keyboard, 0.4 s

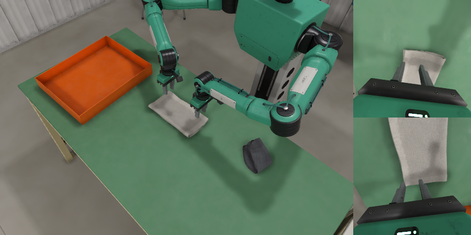R -41 1073 1001, 0 100 -1, -69 -1 -73, 37. L 114 1072 850, -1 100 -1, -69 -1 -73, 39. Base. Camera 1145, 0 79 61, 100 0 0

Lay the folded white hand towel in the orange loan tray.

R> d2 f32 w5 i1 z23 L> d5 f32 w3 z21
